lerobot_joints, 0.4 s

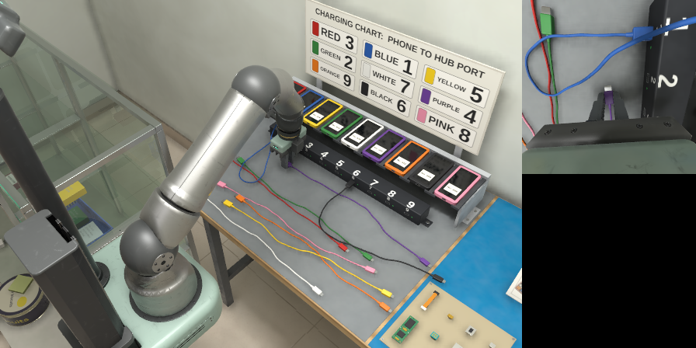R joints 4 51 25 93 -22 40 -64, 586 147 835, -1 9 -100, 100 6 0, 15. Torso joints 535. Base. Camera -172 -628 1879, 45 54 -71, 72 -69 -7
{"j1.pos": 4.4, "j2.pos": 50.6, "j3.pos": 25.1, "j4.pos": 93.4, "j5.pos": -22.3, "j6.pos": 40.3, "j7.pos": -63.8, "grip.pos": 14, "t1.pos": 534.8, "forward.pos": 0.0, "left.pos": 0.0, "turn_left.pos": 0.0}

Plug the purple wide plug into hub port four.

{"j1.pos": 5.2, "j2.pos": 48.3, "j3.pos": 25.8, "j4.pos": 94.3, "j5.pos": -21.5, "j6.pos": 41.7, "j7.pos": -63.9, "grip.pos": 0, "t1.pos": 534.9, "forward.pos": 0.0, "left.pos": 0.0, "turn_left.pos": 0.0}
